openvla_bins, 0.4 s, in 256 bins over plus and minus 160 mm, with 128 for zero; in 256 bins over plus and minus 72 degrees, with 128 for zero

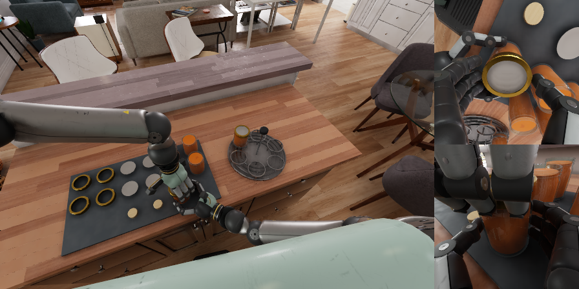R -138 196 712, -87 -30 39, 48 -70 52, 63, tips 0 -41 145, 23 40 146, 0 40 146, -23 40 146. L -145 155 664, -1 60 80, -73 -55 40, 72, tips 0 46 145, 23 -43 146, 0 -44 147, -23 -43 146. Base. Camera 742, 0 -59 -80

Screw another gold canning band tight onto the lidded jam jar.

128 128 128 128 128 128 99 128 128 128 128 128 128 128 128 128 128 128 128 128 128 128 128 128 128 107 128 121 128 128 135 128 128 135 128 128 135 128 128 128 128
